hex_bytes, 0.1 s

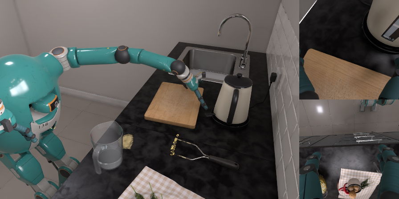R -395 500 467, 0 100 0, 36 0 93, 126, tips 0 -75 146, 12 74 147, -12 74 147. L 288 658 1027, 65 75 11, 0 15 -99, 126, tips 0 102 125, 12 -102 129, -12 -102 129. Camera 712, 0 55 83, 100 0 0

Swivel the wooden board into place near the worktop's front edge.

8008008008008008000008008008008008008008008008007A180C852800800800000800800800800800800800800800
